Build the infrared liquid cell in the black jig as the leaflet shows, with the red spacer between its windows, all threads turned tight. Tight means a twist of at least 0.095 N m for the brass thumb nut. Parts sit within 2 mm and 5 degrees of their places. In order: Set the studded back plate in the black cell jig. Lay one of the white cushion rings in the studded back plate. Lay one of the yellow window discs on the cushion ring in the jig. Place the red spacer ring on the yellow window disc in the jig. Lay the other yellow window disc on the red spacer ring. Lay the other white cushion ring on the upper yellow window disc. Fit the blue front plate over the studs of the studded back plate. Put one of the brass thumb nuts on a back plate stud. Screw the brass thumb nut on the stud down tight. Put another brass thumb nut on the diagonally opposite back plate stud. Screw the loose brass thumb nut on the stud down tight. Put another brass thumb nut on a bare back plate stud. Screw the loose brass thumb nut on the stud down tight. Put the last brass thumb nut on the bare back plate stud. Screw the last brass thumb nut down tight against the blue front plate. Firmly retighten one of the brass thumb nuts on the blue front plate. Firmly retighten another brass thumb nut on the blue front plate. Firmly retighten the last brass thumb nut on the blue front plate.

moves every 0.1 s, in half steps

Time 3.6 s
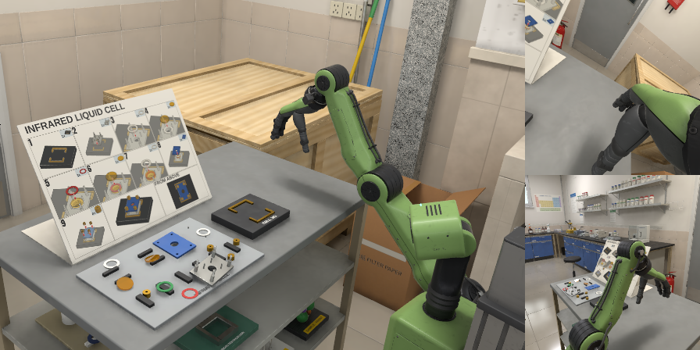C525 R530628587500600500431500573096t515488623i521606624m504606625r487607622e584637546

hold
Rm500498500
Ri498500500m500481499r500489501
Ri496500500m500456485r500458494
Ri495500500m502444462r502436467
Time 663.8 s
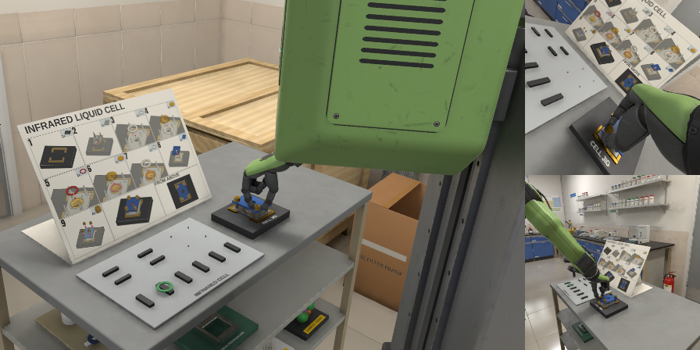C525 R509645528500600500405500531008t515531624i515563625m507544574r490540566e555539485

Rt500503500i500496500
Rt500504500i500496500
Ri500501500
Rt500504500i500501500
Rt500504500
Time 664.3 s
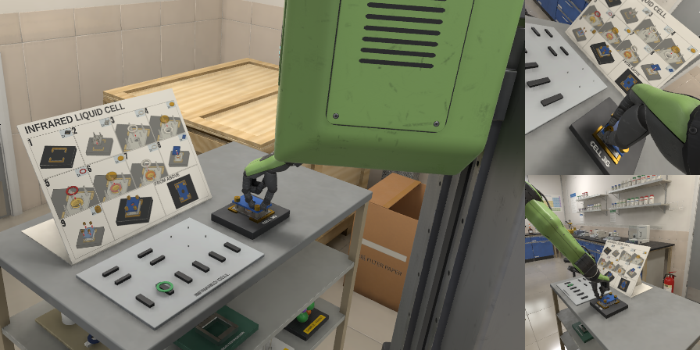C525 R509645528500600500405500531003t515535624i515562625m507544574r490540566e555539485

Rt501509497i502488497m500500499r500500499
Rt502520492i504477491m500500497r500500497
Rt504528486i506469485
Rt503527487m500500497r500500497
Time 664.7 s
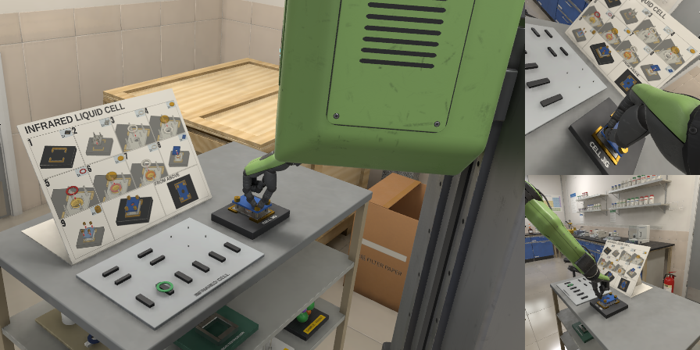C525 R509645528500600501405499531000t515542622i517554623m507544571r490540563e555539485

Rt503522490i504478490m500500497r500500497
R502504498i504479490m500500497
R502502500t503521490i504478489m500500497r500500497
Rt503522489i504478488m500500497r500501497
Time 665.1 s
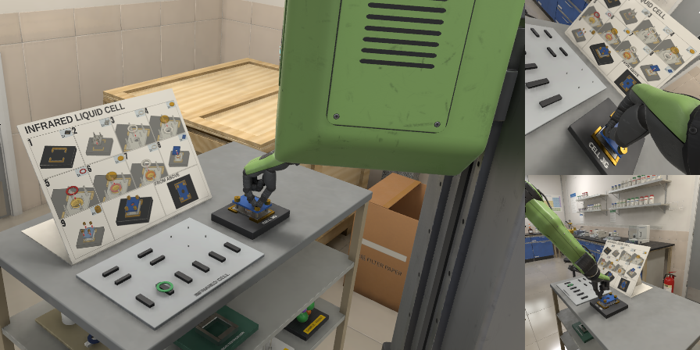C525 R509645528499600500405499531000t516541622i517553624m507544568r490540560e555539485

R502500500
Ri504478488m500500497r500501498
hold
Rm500500497r500501498
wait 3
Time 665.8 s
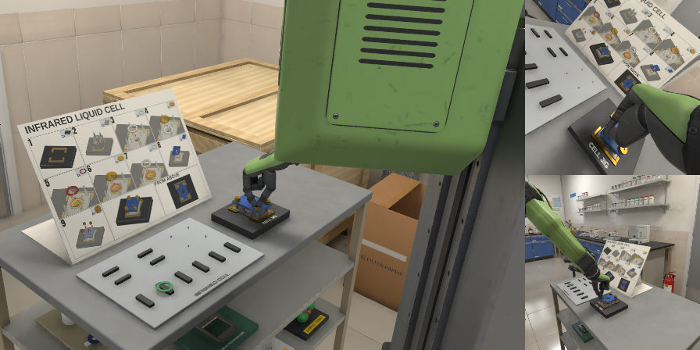C525 R509645528500600500405500531000t516541622i517553624m507544563r490542556e555539486

hold
hold
R500500500
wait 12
R500502500500502500500
R500502500500504500500
hold
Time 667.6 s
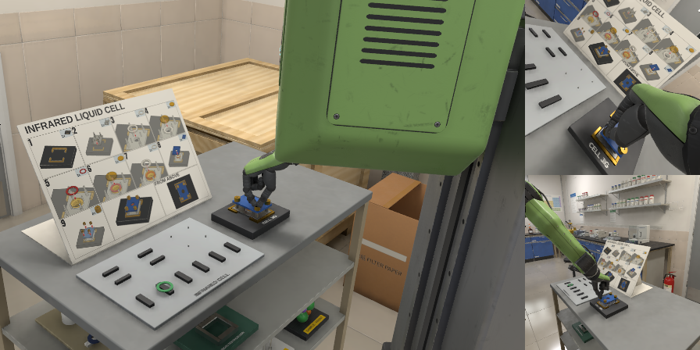C525 R509645528500600500405500532000t516541622i517553624m507544563r490542556e555539485

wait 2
Rt503520491i504481490m500501500r500501501
Rt501506497i501494497m500499503r500499504
Rt500490501i499510501m499499506r500498508
Rt499484502i498516502m499499510r500499507
Rt499481502i498518502r500499506
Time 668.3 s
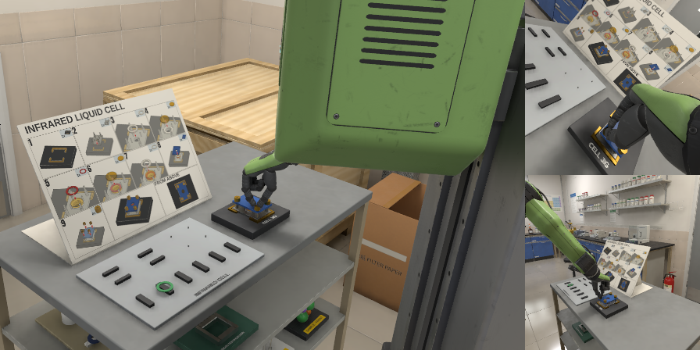C525 R509645528500600500405500532000t516538622i516560624m506543569r490541563e554539486

Rt499480502
R502500498500500500500t500490501i500503500m500500502r500499502
R500498500t500499500m500500501
Rt500504500
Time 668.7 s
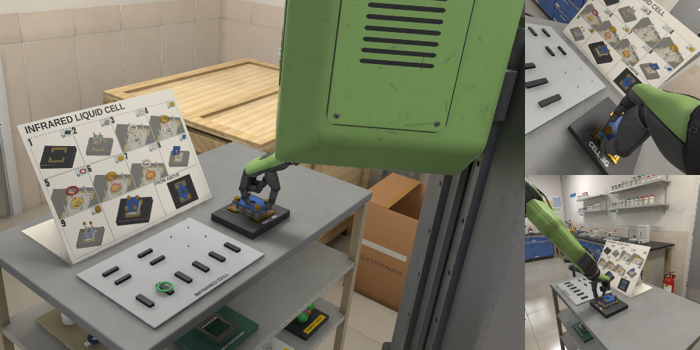C525 R509645528500600500405500532021t515520624i515570625m506543574r490540566e555539486

R498500500i500499500
hold
hold
hold
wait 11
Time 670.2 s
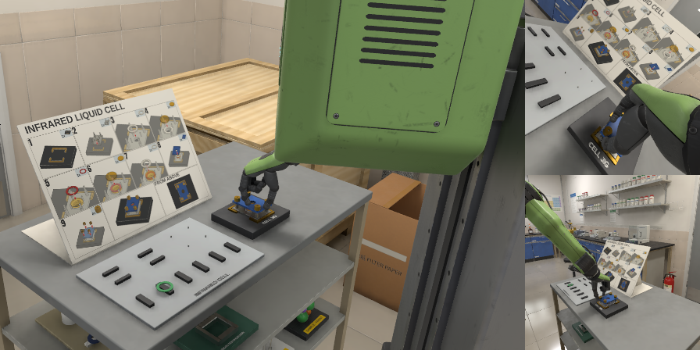C525 R509645528500600500405500532017t515524624i515570625m506543574r490540566e555539485

R500496498500492500500
R501496496502490500500
R502498498
R502500498500498500500
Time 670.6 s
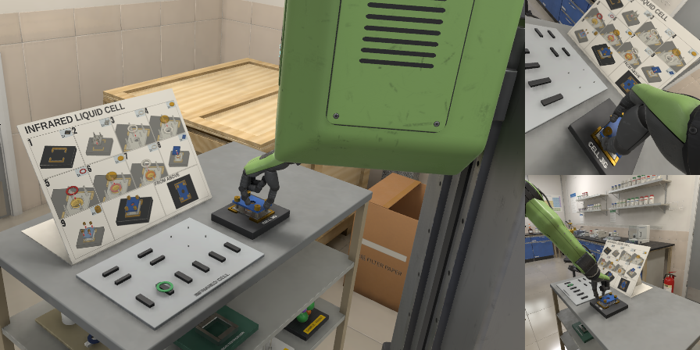C525 R509644528500600501404499528017t515524624i515570625m506543574r490540566e555539486

hold
hold
hold
Rt500503500i500496500
hold
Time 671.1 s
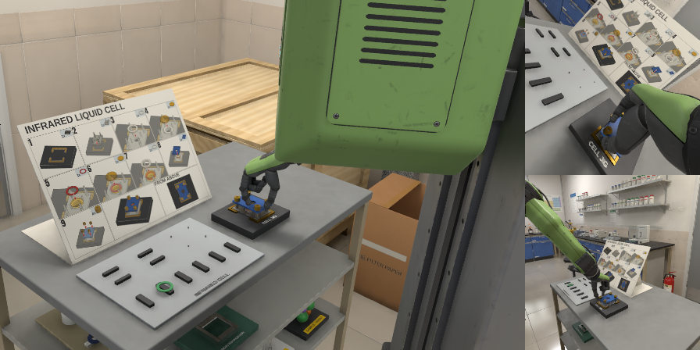C525 R509644528500600501404499528015t515526624i515568625m506543574r490540566e555539486

Rt500503500i500496500
Rt500503500i500496500
Rt500503500i500496500
Rt500503500i500496500
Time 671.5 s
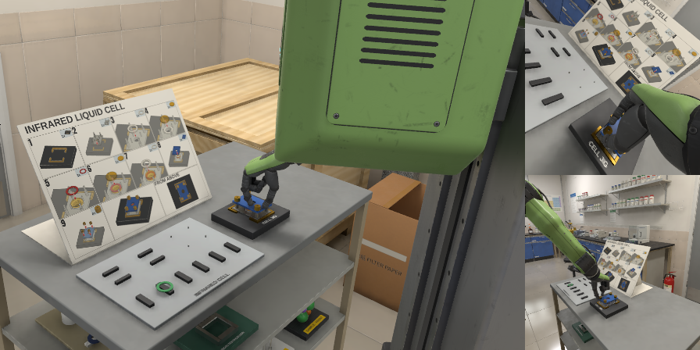C525 R509644528500600501404499528009t515529624i516564625m506543574r490540566e555539486

Rt500503500i500495500
Rt500503500i500495500
Rt500503500i500495500
Rt500503500i501495500
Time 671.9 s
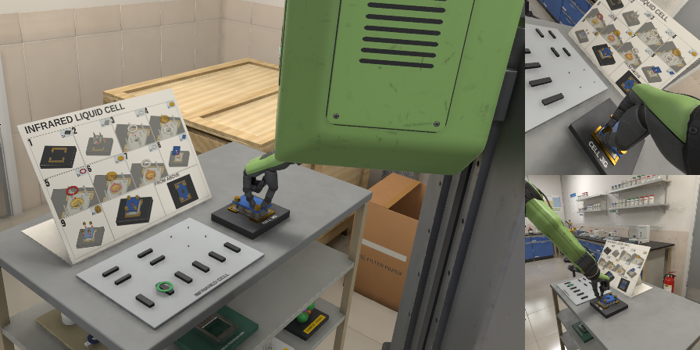C525 R509644528500600501404499528003t515533624i516559626m506543574r490540566e555539486

Rt500503500i500499500
Rt500503500
Rt500504500i500501499
hold
Rt500503499i501494498
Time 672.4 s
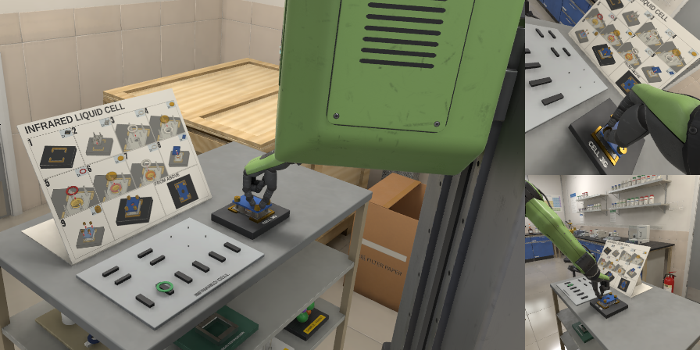C525 R509644528500600501404499528000t515536624i516559625m506544574r490540566e555539486

Rt500505498i501491498m500500498r500500499
Rm500500497r500501498
hold
Rt501504499i501495499m500500498r500501498
R500500500t501505499i501494498m500500498r500500498
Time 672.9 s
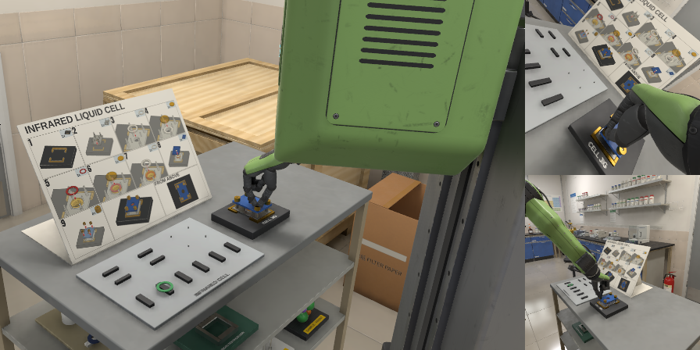C525 R509644528500600501404499528000t515540623i517553625m506544571r490541563e554539486

Rt501506498i501493497m500500498r500500498
Ri501493497m500500498r500500498
Rt501507497i502492496
Rt501508497i502490496m500500498r500500499
Rt501509497m500500498r500500498
Rt501510496i502488495m500500497r500501497
Rt501511495i502487494
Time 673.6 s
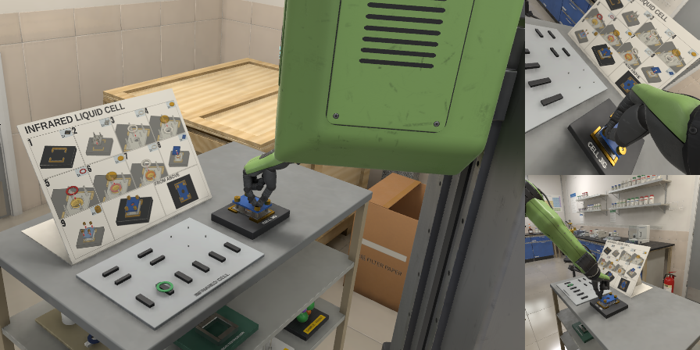C525 R509644528500600501404499528000t516541623i517553624m506544567r490542559e554539486

Rt501512495i502486494m500500497r500501498
Rt501514494i502485493m500501498r500501498
Rt501515494i502484493m500501498
Ri503484492
Rt501512495i501486493m500500499
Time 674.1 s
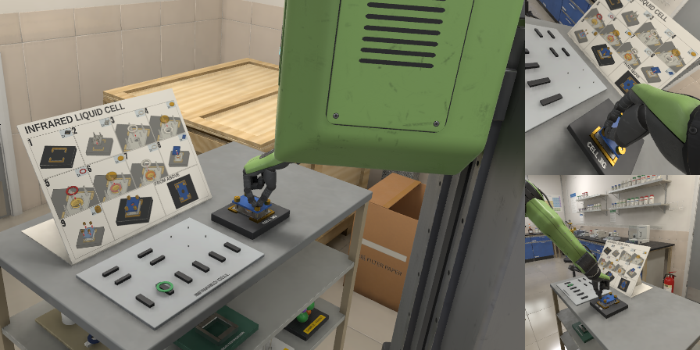C525 R509644528499600501404499528000t515540623i521552624m506545564r490543557e554539486

Rt501515493i498485492m500500499r500500499
Rt503518492i501481490
Rt505520491i504480490
R503498505t505521491i504479489
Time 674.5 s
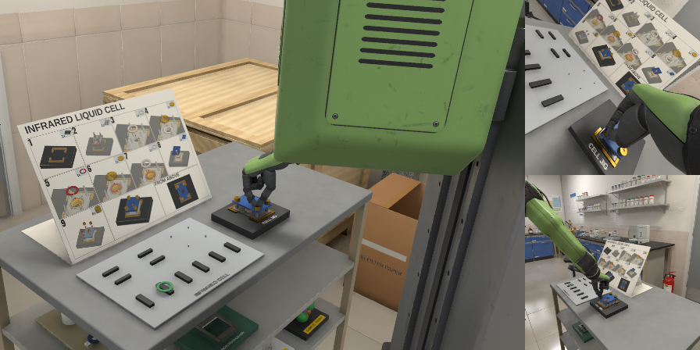C525 R508644528499600501404499528000t514540623i517552624m506545563r490543556e554539486

R502498502t505522490i504478488
Rt505523489i504477487
Rt505524488i504476486
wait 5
R502500500500502500500
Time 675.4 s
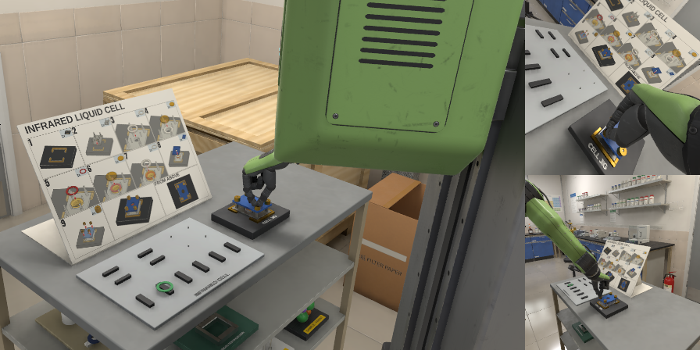C525 R508644528499600501404499528000t514540623i518552624m506545563r490543556e554538486

R500502502500504500500
R500502502500504500500
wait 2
Rt504521490i503480489r500500501
Rt503507496i501494496m500499504r500499504
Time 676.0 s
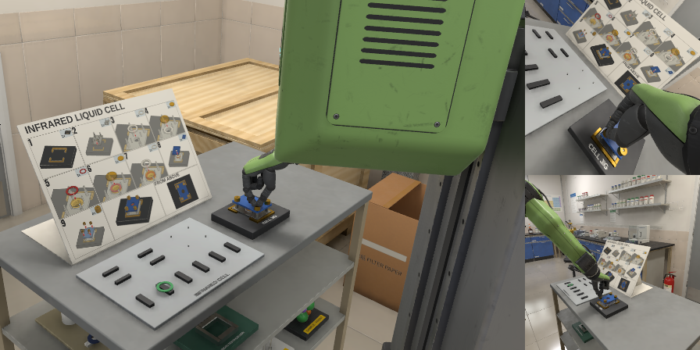C525 R508644528499600500404499530000t514540623i518552624m506545563r490543556e554539486

Rt502490501i498511501m500497507r500500507
Rt501484502i497517502m500499506r500498509
Rt501482503i497519503
Ri499510501m500500502
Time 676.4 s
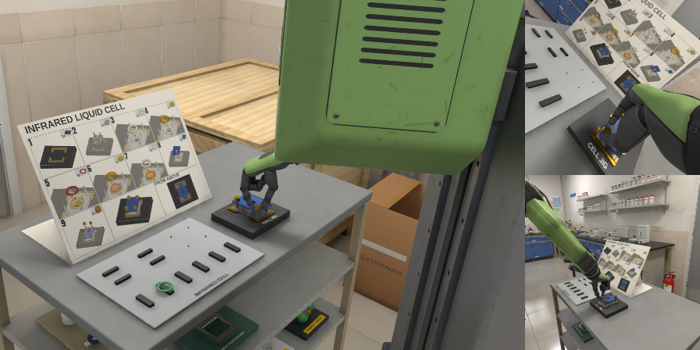C525 R509644528499600500405499530013t515527624i515567626m506543570r490541565e554539486

Rt500497500m500500502
Rm500500502
Rm500500502
R500500500m500500502
Rm500500502
Rm500501502
hold
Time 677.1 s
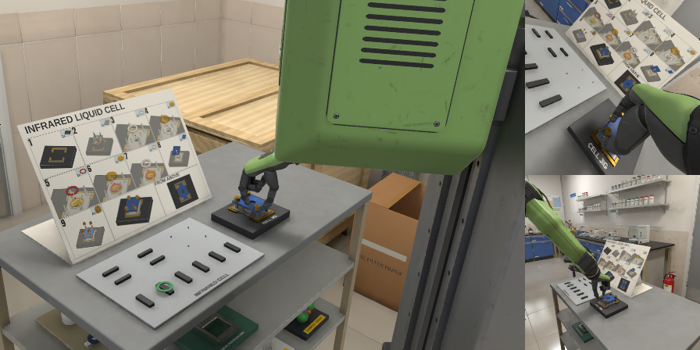C525 R509644528499600501404499530018t515524624i515570625m506543574r490541566e554539486

hold
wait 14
Rt500504500i500495500
hold
Rt500504500i500495500
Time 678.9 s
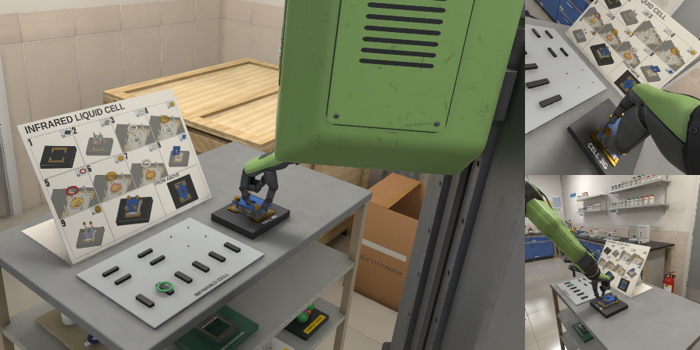C525 R509644528499600501404499530013t515527624i516566626m506544574r490541566e554539486

Rt500504500i500495500
Ri500495500
Rt500503500i500495500
Rt500503500i501494500
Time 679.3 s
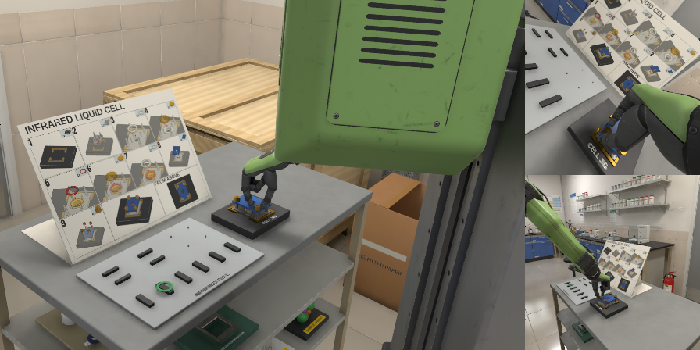C525 R509644528499600501404499530006t515531624i516560626m506544574r490541566e554539486

Rt500504500i501494500
Rt500504500i501494500
Rt499504500i500494500
Rt500501500i500497499
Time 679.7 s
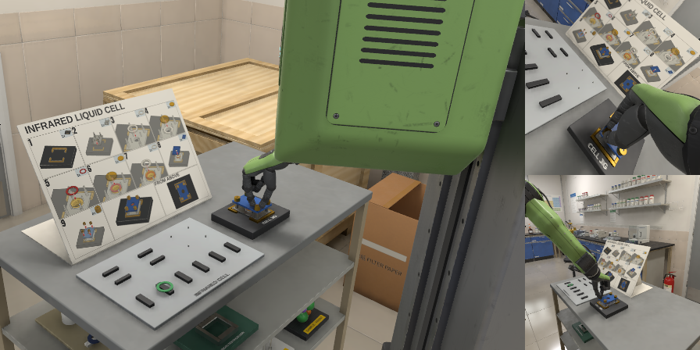C525 R508644528499600500404499530001t515534625i516556627m506544574r490541566e554539486

Rt500506498i501492497m500500499r500500499
Ri502492497m500500497r500500498
Rt501510498i502492497r500500497
Rt501511498i501493498m500500497
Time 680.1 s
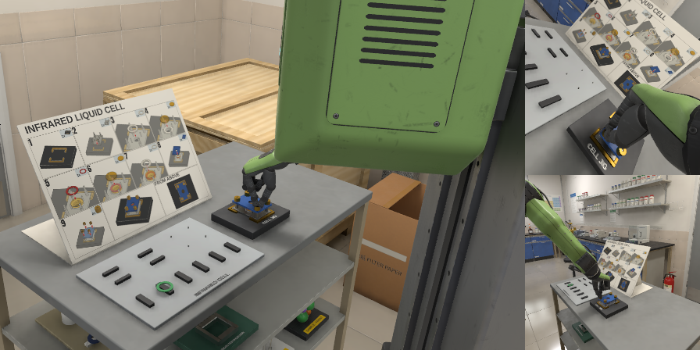C525 R508644528499600501404499530000t515537624i518548624m506544572r490541564e554539486

Rt501511497i501492497m500500498r500500498
Rt501512496i501491496m500500498
R500500500t501512496i502489495m500500498r500501498
Rt501512496i502487495
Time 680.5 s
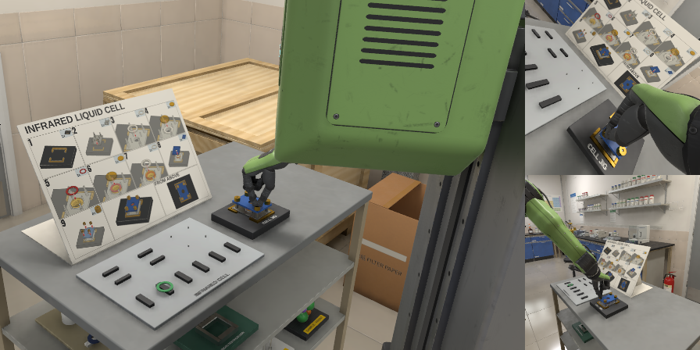C525 R508644528499600500404499530000t515539624i517549625m506544569r490541562e554539486

Rt502513495i503486494
Rt502514495i503485494m500500499r500500499
Rt502515494i503484493
Rt502517494i503483492m500500498r500500499
Rt502518493i503482492r500500499
Rt502519493i503481491
Rt502520492i503480490m500500499r500500499
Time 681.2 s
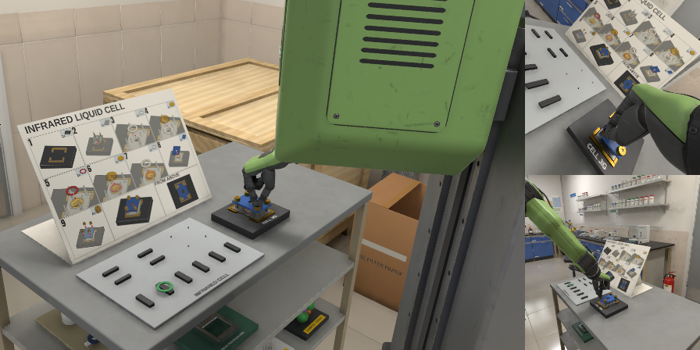C525 R508644528499600500404499530000t515540624i518549625m506544567r490541559e554538486

Rt502521491i503479489r500501499
Ri504478489m500501499
Rt503523490i504477488m500501498r500501498
Rt502517493i503482492m500501498
Rt502514495i503485494m500500497r499501498
Rm500500498
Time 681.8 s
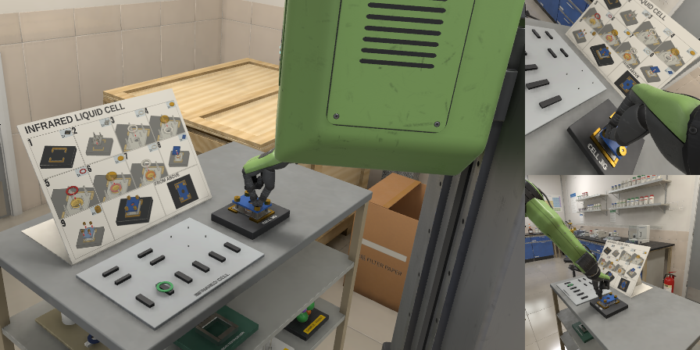C525 R508644528499600500404499530000t514540624i517549625m506545563r490543557e554538486

Rt502513495i503487494r500500499
Rt501510497i501493497
Rt502511497i502492497m500500502r500499501
Rt502513496i502490496
Rt502514496i503486494r500499502
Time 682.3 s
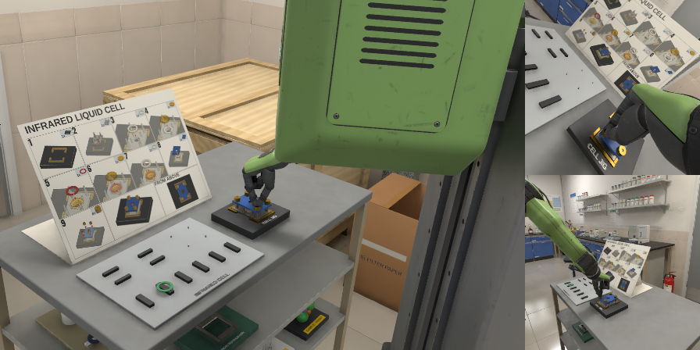C525 R508644528500600500404499530000t515540624i518550625m506545564r490542557e554538486

Rt502514495i502485493m500499502
Rt502515495i503483493
Rt502516494i503483492r500500501
Rt502518493i503481491
R500502500500502500500t503519493i503481491
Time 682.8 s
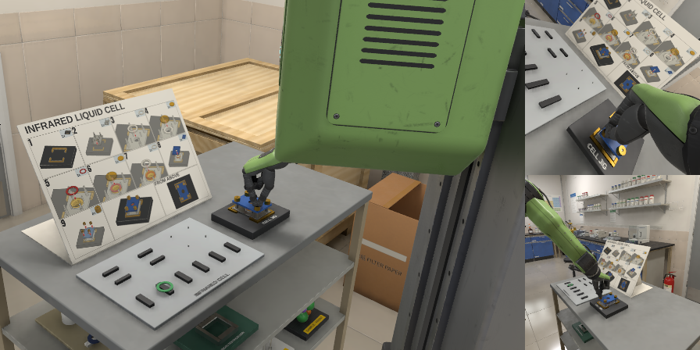C525 R508644528500600500404499530000t515540624i518549625m506544566r490542559e554538486

R500502500500506500500t503520492i503479490
Rt503521491
R500502502500502500500t503522491i504477489r500500499
Rt504523490i505477488m500501499
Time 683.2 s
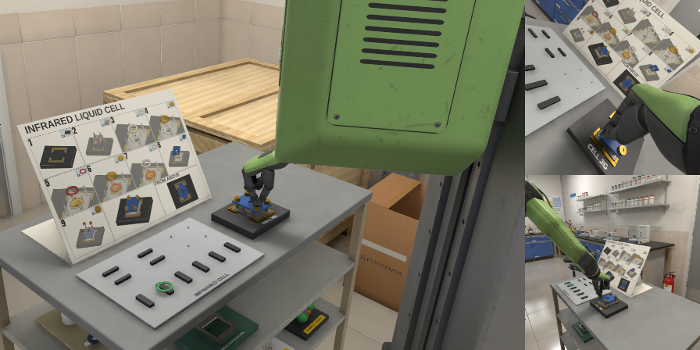C525 R508644528500600500405500532000t514540624i517548625m506544566r490542559e554538486

Rt504524490i505476488
Rt504523490i505477488
Rt503518493i503483492
Rt503515494i503486494m500499501
Rt502503498i500502500m500499504r500499503
Rt501489500i498515501m500500506r500498506
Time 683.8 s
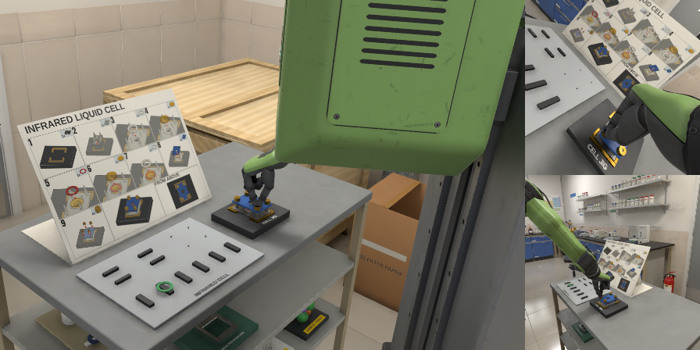C525 R508644528500600500405500532000t514539624i517550625m506544568r490541560e554538486

Rt501485501i498520501m500500506r500498507
Rt501486501i498520501m500500505r500500505
Rt500490500i499511500m500500502
R500500498t500497500m500500502
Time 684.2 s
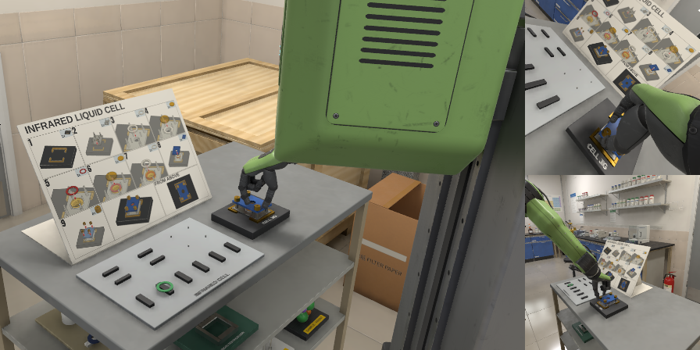C525 R508644529500600500405500532017t515524624i515569626m507544573r490540566e554539486

hold
Ri500499500
Ri500499500
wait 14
R502496498500494500500
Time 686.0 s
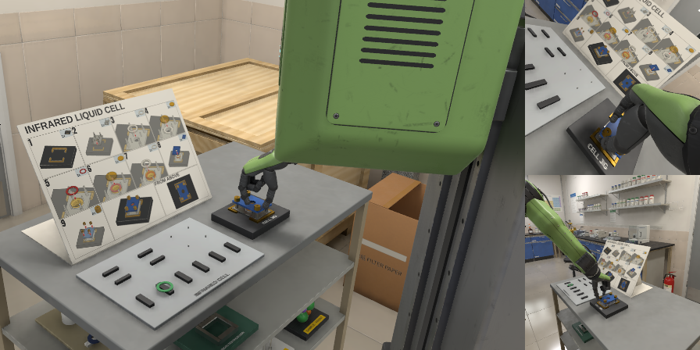C525 R508644528500600500405500532017t515524625i515569625m507544574r490541566e554539486

R503496496502490500500
hold
R500498498500498500500
hold
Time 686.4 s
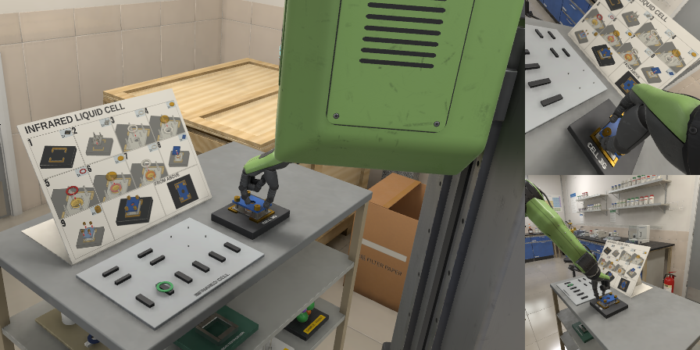C525 R509644528500600501404499528017t515524625i515569625m507544574r490541566e554538486

hold
R500500500
Rt500502500
R500504500500504500500t500506499i500495499m500500499
R500508500500510500500t500503500i500497500m499500500
R500510498500512500500t500506499i500494499m500500499
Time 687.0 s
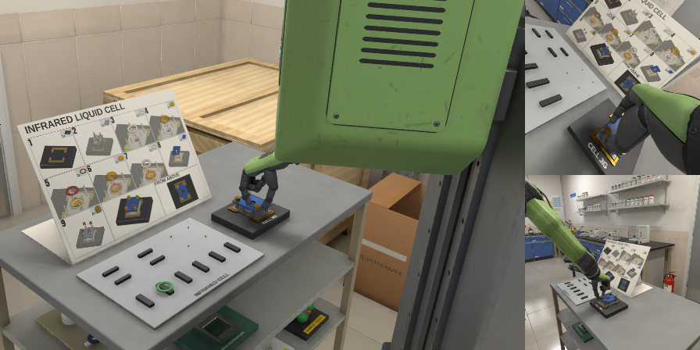C525 R509645528500600500405500531012t515528624i515566625m506544574r490541566e554539486

R500510498500510500500t500499500i500501500m500500501
R500506500500506500500t500499500i500501500
hold
hold
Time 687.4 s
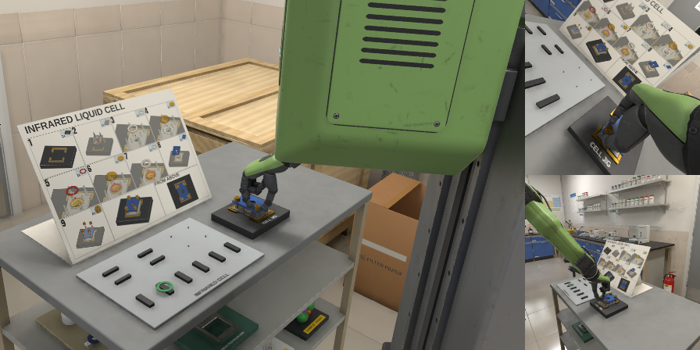C525 R509646528500600500406500535012t515528624i515566625m506544575r490541566e555540485

hold
hold
R500498498
Ri499500501
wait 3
Rt500504500i501493499
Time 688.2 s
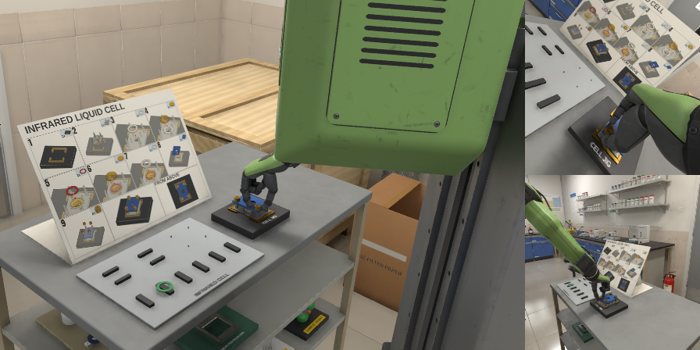C525 R509646528500600500406500535012t515528624i515566626m506544575r490541566e555540485

Rt500505500i501492499
hold
Rt500504500i501495500
Rt500504500i500501500
